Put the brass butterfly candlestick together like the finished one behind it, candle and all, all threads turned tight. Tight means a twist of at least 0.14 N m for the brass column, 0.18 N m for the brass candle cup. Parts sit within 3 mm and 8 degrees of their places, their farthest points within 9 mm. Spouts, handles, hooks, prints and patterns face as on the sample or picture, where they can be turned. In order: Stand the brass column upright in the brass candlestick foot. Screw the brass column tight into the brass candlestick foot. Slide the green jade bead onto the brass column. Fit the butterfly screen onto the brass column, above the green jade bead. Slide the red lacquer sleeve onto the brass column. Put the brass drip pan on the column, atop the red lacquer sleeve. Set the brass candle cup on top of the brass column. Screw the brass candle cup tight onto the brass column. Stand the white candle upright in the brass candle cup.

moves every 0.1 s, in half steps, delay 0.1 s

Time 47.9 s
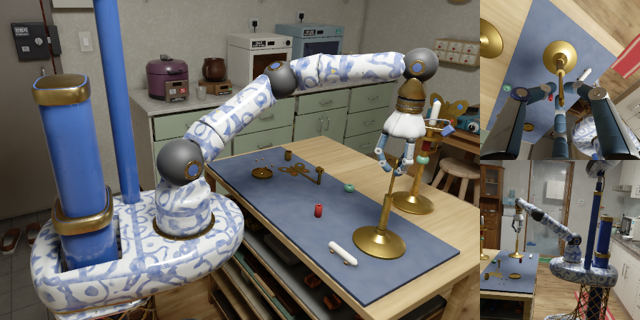C525 R594598441500600499423500436014t500485646i513508646m487508647e523553477

R501498498502388501500
R500498500500388500500
R500500500500388500500
R500500500502388501500
R498500499502388501500
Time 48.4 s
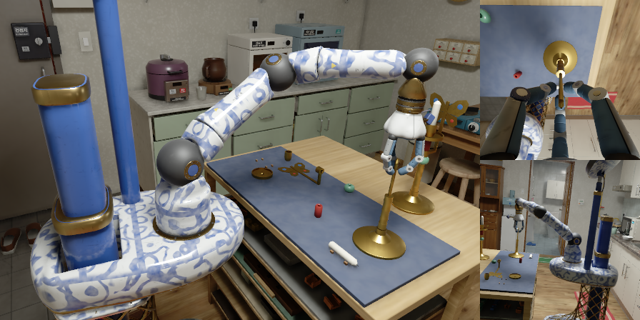C525 R594598441500600499512499401014t500485646i513508646m487508647e520548474

R500498500502390501500
R499500502502388501500
R500500500502388501500
R498500499502388501500
R500500500500388500500
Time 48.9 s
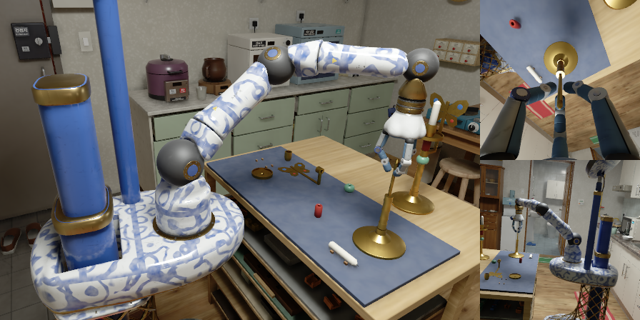C525 R594597441500600500590500457014t500485646i513508646m487508647e519542470

R500500500500388500500
R500500500502388501500
R500498500502388501500e499492488
R500498500502388501500
R500500500502388501500e500500500
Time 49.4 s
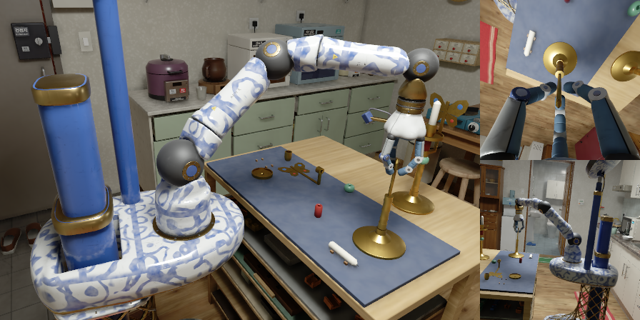C525 R594597441500600500585500553014t500485646i513508646m487508647e517539467

R501500498502390501500
R502500501500390500500e500504504
R500498500503388499500e500504504
R500500500502388501500
R501500498500388500500e499494493
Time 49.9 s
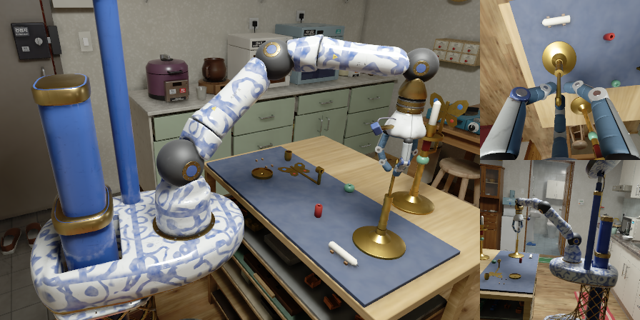C525 R595597441500600500501500600014t500485646i513508646m487508647e517539466

R500498500500390500500e497494497
R497500501502388501500e498498499
R500500500502400501500
R500500500500442500500e500500500
R500498500500480500500
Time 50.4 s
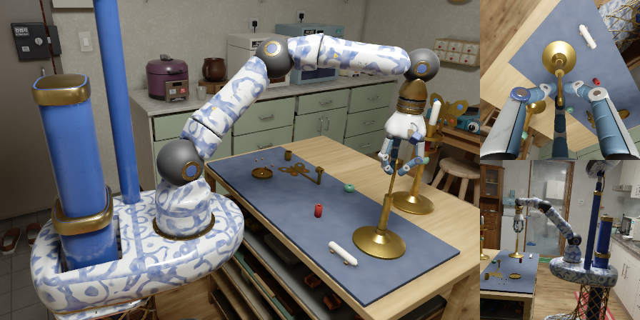C525 R595597441500600500421500561014t500485646i513508646m487508647e517538465

hold
hold
Rt500503500i497498500m503498500
Rt500505500m504497500
Ri496498500
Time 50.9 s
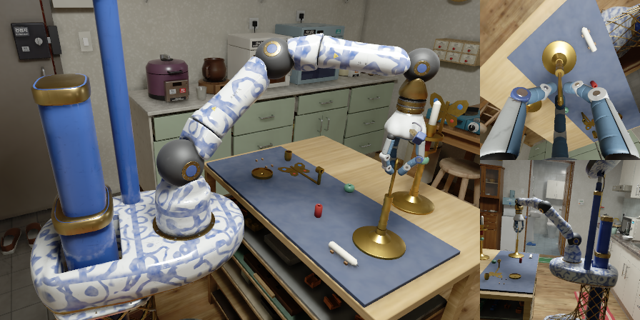C525 R595597441500600500419500558012t500486646i512507646m488507647e517538465

R498498499t500505500i496498500m505497500
Rt500499500i501500500m505498500
Rt500499500i501500500m505498500
R500500500t500503498i497498498m502499498
Rt500508497i492496497m506497496
Ri492495496
Rt500508497i492495496m507496496
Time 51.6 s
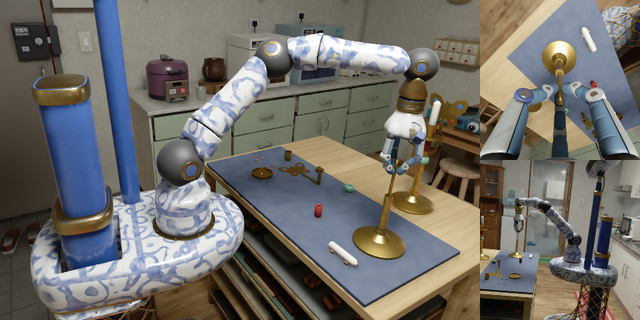C525 R595597441500600500419500558004t500490647i509506647m493504647e517538465

R500500500500512500500
R500500500500552500500i493494496
R500500500498590499500m507495496
R498500499498608499500i491494495m508494495
R498500499498610499500t500508495i489495494m508493494
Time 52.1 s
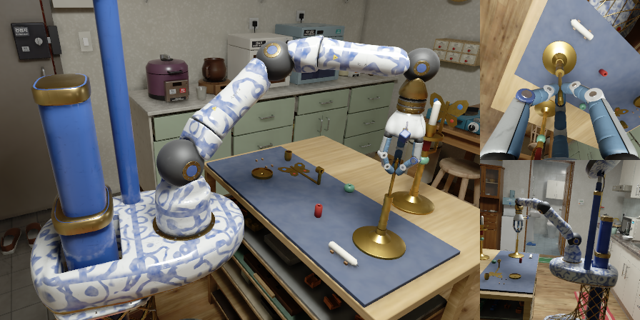C525 R595597441500600499451501587003t500490647i510504647m494505646e517539467

R498500499500612500500t500509495i488495494m508492494
R497500501500612500500t500510495
R497498501500612500500
R497498501498610499500
R497500501498610499500
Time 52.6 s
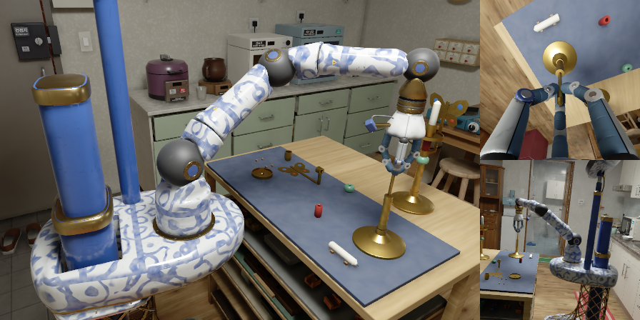C525 R595597441501600500547500588003t500490647i510504647m494504646e519544471

R497498501500612500500
R499498502500612500500
R499500502500610500500
R498500504500610500500
R498498504500610500500
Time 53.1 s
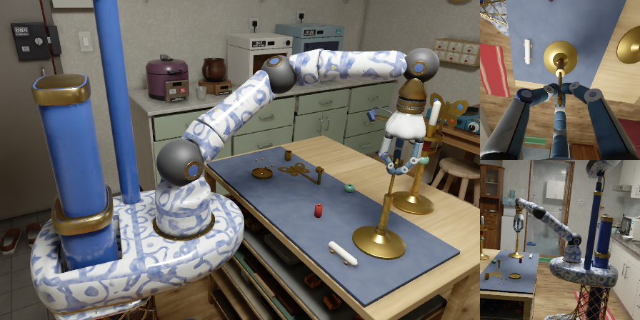C525 R594597441500600500600500509003t500490647i509505647m493504646e521549475

R499498502500610500500
R499498502500612500500i488494493m508491493e509526510
R499500502498612499500
R501500503498610499500e501504503
R501498503501612498500
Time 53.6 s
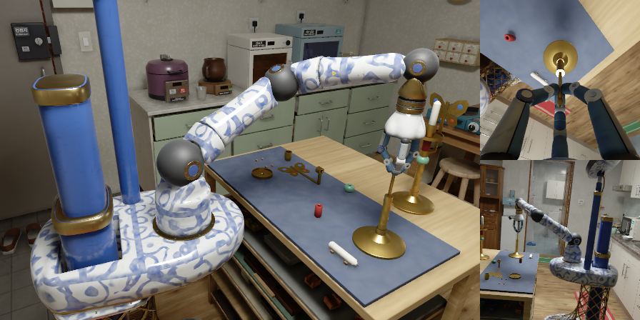C525 R594598441500600499561499421003t500490647i509505646m493504646e523555477

R501498503501610498500e496494498
R501498503500610500500
R501498503500610500500e502502501
R501498503498610499500e497496501
R501498503498612499500
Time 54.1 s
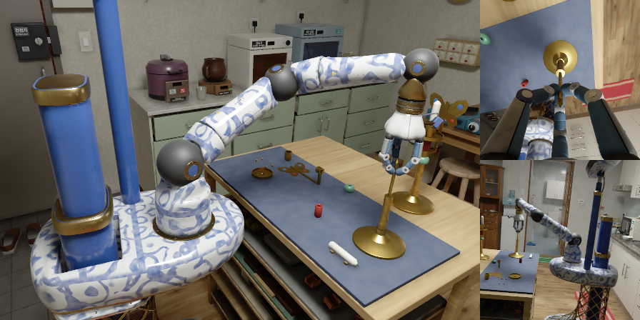C525 R594598441500600500467500405003t500491647i509505646m492504646e523555477

R500498500498612499500e500500500
R502498501500612500500e499496497
R500498500500612500500
R500498500498610499500
R500498500498610499500
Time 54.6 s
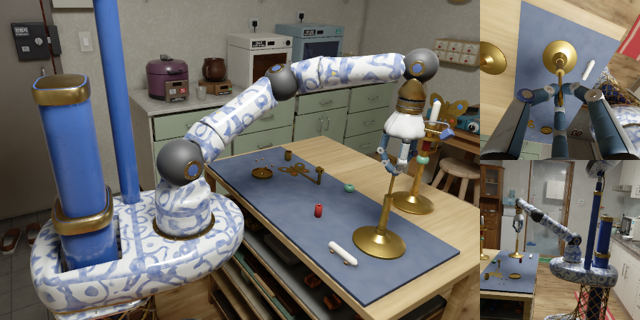C525 R594598441500600500403500477003t500491647i509505646m493504646e523555477

R500498500500598500500
R500498500500560500500
hold
Rt500507497i491494495m506494497
Rt500506497i492495495m505494497
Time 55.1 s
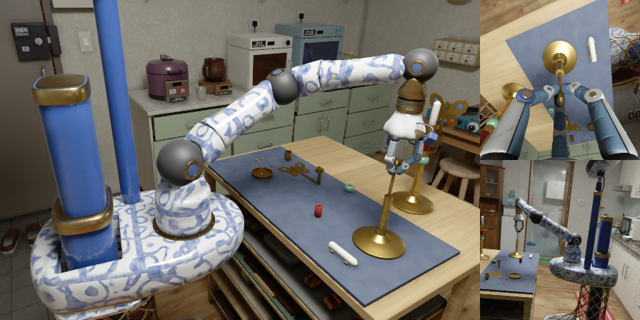C525 R594598441500600500405500532003t500490647i509505647m492503646e525558478

hold
Ri492496496m505495497
Rt500503498i496498498m502498498
Rt500499500i500500501m500501500
Ri501501500m499501500
Rt500499500i501501500m498501500
Rt500498500i502501499m498501500
Rt500496500i503502500m496502500
Ri503502500
Ri501501500m497502500
hold
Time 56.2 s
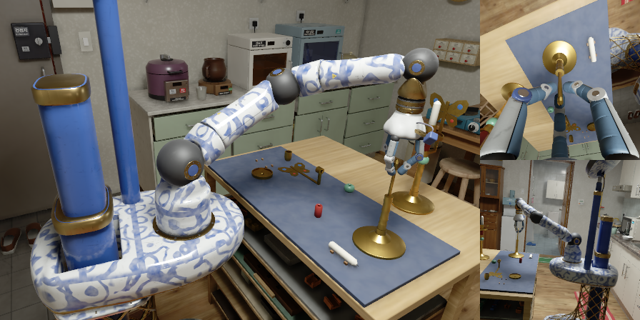C525 R594598441500600500405500531013t500485647i513507647m489506647e524558478

Rt500500499
R500500500500470500500
R500500500500426500500
R500500500502398501500
R500498500502392501500
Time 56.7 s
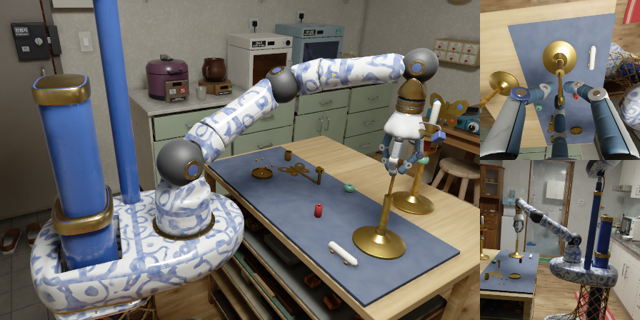C525 R594598441500600500400500498014t500485646i513508647m487507647e524557478

R500500500500392500500
R498500499500392500500
R498500499500392500500
R500498500502392501500
R500498500502390501500e495486491
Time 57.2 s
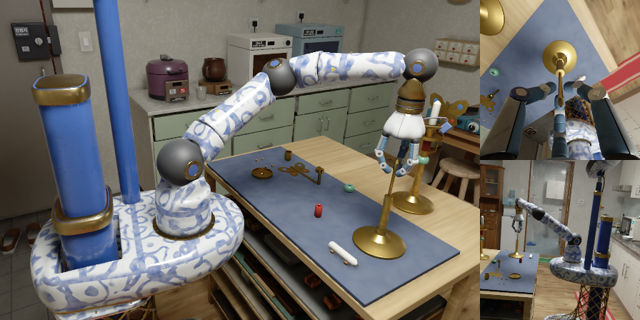C525 R594598441500600499445500416015t500484646i513508647m487507647e522551476

R500498500502390501500
R500500500502392501500
R500500500502392501500
R500500500500392500500
R500500500500390500500
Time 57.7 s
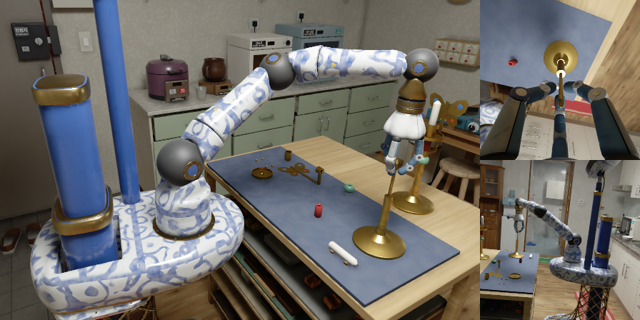C525 R594598441500600500539500408015t500484646i513508647m487507647e520547473

R500500500502392501500
R501498498502390501500
R500498500502390501500
R500500500502390501500
R500500500502392501500
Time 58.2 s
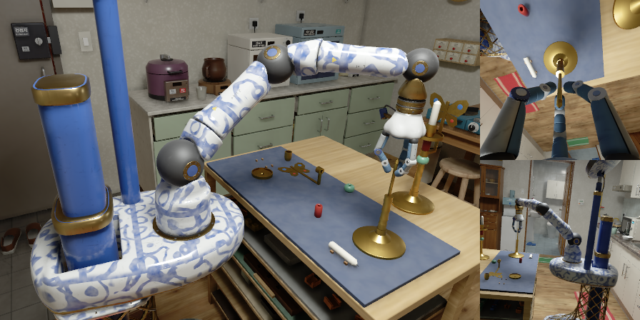C525 R594598441500600500598500481015t500484646i513508647m487507647e518542470

R500500500502392501500
R500498500500392500500e493488490
R500500500500392500500
R500500500502390501500e498498499
R500500500502390501500e501502503
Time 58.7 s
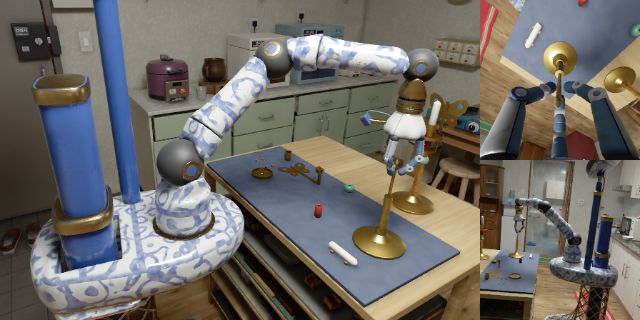C525 R595598441500600499571500571015t500484646i513508647m487507647e517538466

R500500500502390501500e500504504
R500498500502392501500
R500498500500422500500e498498499
R500500500500466500500
R500500500500492500500
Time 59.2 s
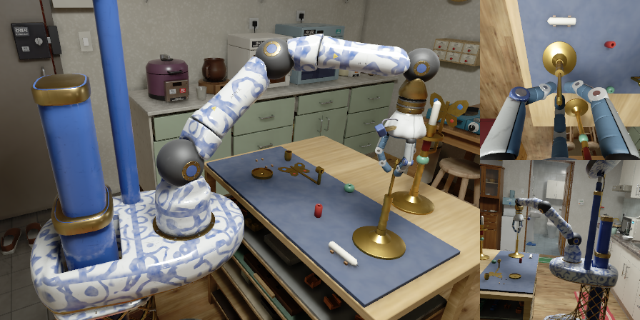C525 R595597441500600499495501600015t500484646i513508647m487507647e517538466

hold
hold
hold
R501500498t500503500i496498500m503498500
R502500496t500504500i495497500m504498500
Rt500504500i495497500m504498500
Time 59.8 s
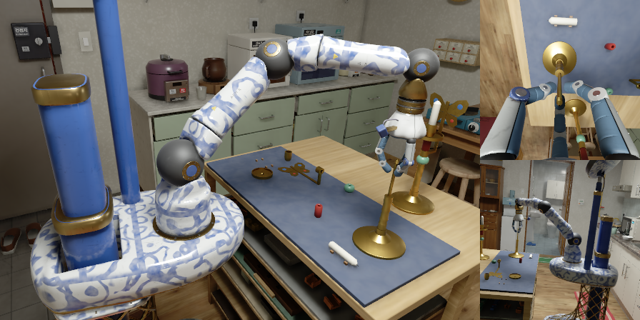C525 R595597441500600500494500600014t500485646i513507647m487507647e517538466

R502500501500508500500t500504500i495497499m505498500
R500500500500544500500t500504500i499500499m505498500
R500500500498582499500t500501500m505497500
R500502500498602499500t500502499i495498497m503498498
R500502500498608499500t500505497i489494495m506495495
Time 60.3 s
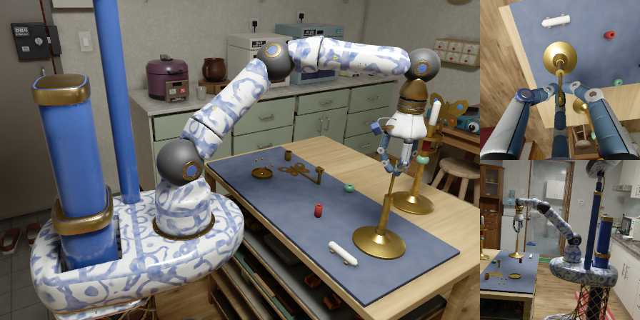C525 R595597441500600500524500597005t500490647i511506647m493505648e518540467

R500500500500608500500t500509495i486493493m509493493
R500500500500610500500
R500500500500610500500i487494493
R500498500498608499500
R500498500498608499500
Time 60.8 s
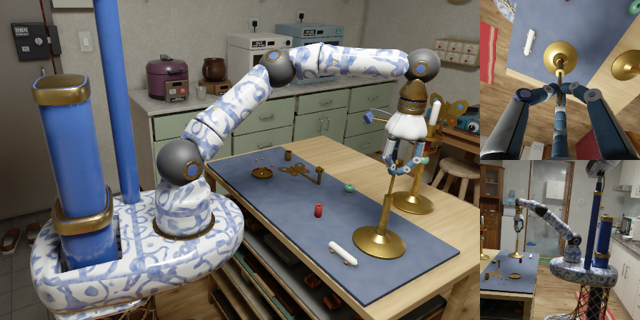C525 R595598441500600500594500535003t500489646i509504647m494505646e520545472

R499500502498608499500
R500500500500610500500
R502498501500608500500
R502498501499608497500
R501500503498608499500i489494494m508492494
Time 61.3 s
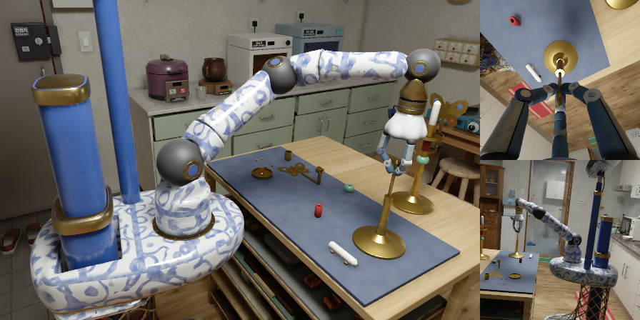C525 R595598440500600500582500442003t500489647i509504647m494504646e522550475

R499500502500608500500
R502500501500608500500
R502498501498610499500
R502500501498610499500e501504503
R502500501499608497500t500509495i489496494m508489493
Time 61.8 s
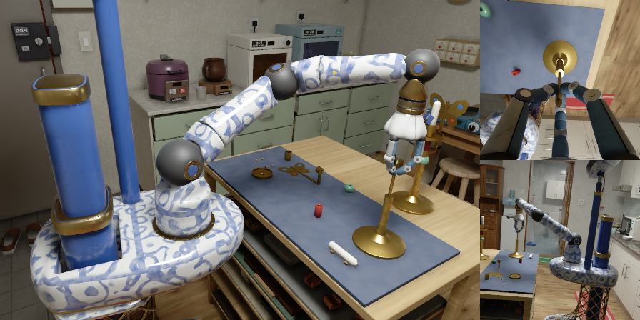C525 R595598441500600500498500400003t500489646i509503647m493506647e524555477

R500498500501608498500e498498499
R502498501500608500500i490498495m508487493e499498497
R502498501500610500500m507485493
R501498503498610499500i490500496e500498500
R499498502498610499500
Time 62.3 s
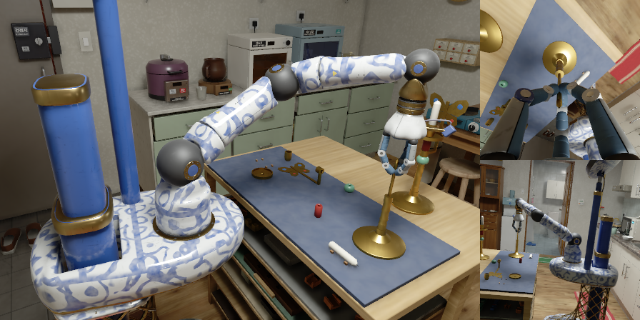C525 R595598441500600500416500445002t500490646i508501646m494508647e524555477

R499498502500608500500i490503496
R502500501500602500500
R502500501500566500500
Rt501508496i490505497m504483493
R501500503500504500500
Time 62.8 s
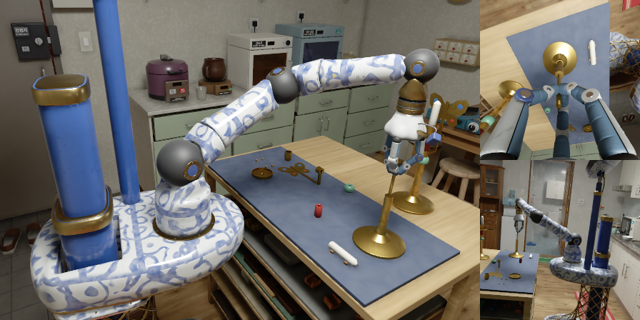C525 R594598441500600500404500528001t500491645i506501645m496509646e524557478

hold
hold
R500500500500500500500
Rt501509496i493500497
hold
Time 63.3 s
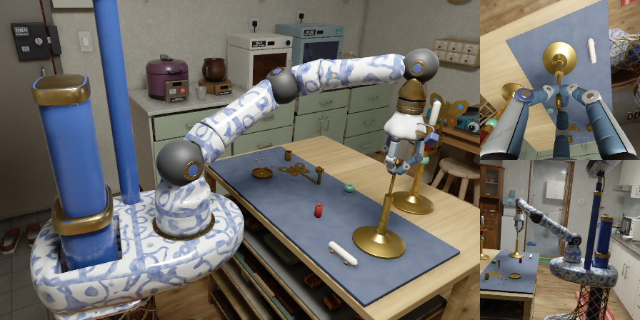C525 R594598441500600500405501531001t500490646i505504646m496508646e524557478

hold
Rt501508496i494500497m504487494
Rt500503498i497500499m502495498
Rt500499500i501500500m499500500
Ri502500500m497500500
Rt500498500i503501500m496500500
Rt500497500i502501499m495500500
Rt500495500i504502499m494501500
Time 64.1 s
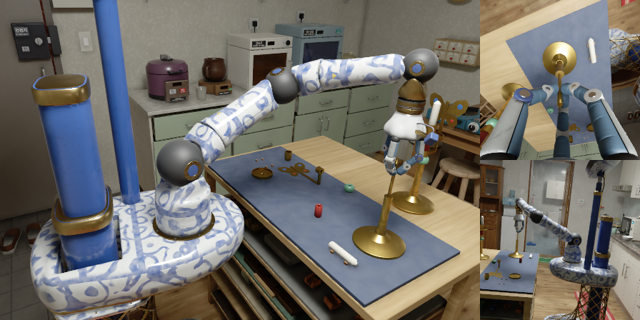C525 R594598441500600500405501531007t500489646i509505647m494511646e524557478

Rt500490500i511506499m488503500
Rt500490500i512507500m488502500
Ri509505501m491501501
Rt500497501i504502501m495500501
Ri500500501m499499501
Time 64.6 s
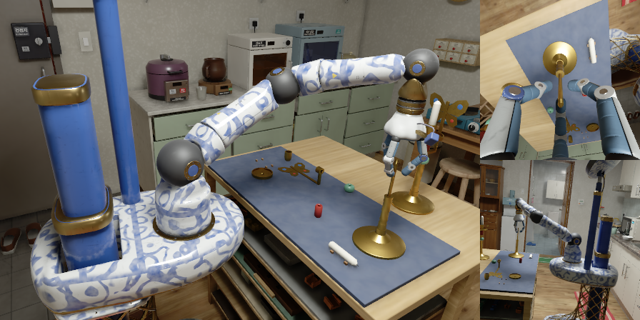C525 R594598441500600500405501530030t500477646i521512646m481512646e524557478

R500498500
R502486501m500499500
R502470501500498500500
R502446501
R500428504501496498500
R494456528499482493500
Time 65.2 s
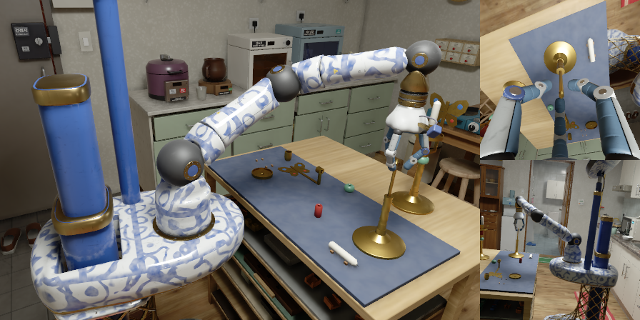C525 R595592441501600499404501530030t500477647i520511647m480511647e524555475

R484504556496462485500
R477542582490448478500
R471558586486442476500
R470564587484440477500e405526600
R472566588481440479500e404534589
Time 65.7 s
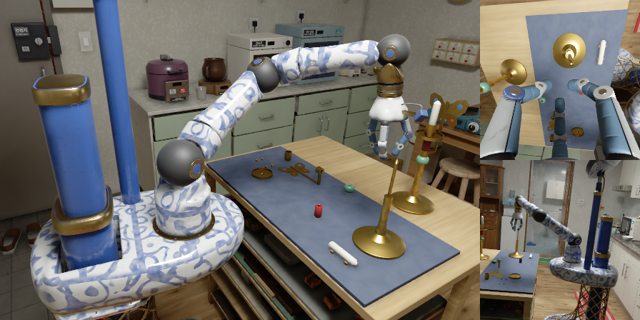C525 R591593456515599497401515496030t500477647i520511647m480511647e510553491

R472566588479442478500e402538579
R473564586477444479500
R473566586474444480500e397524551
R473568586471444481500e397512535
R473566586470446480500e401510526
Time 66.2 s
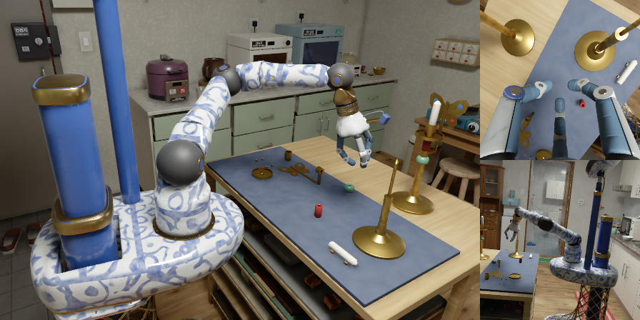C525 R585611479537592492422526443030t500477647i520511647m480511647e484561509

R472566588467446481500e410518521
R473566586464448482500e418520516
R476566584463452484500e430518510
R486564570469460486500e457518507
R500560550476470489500e482514505
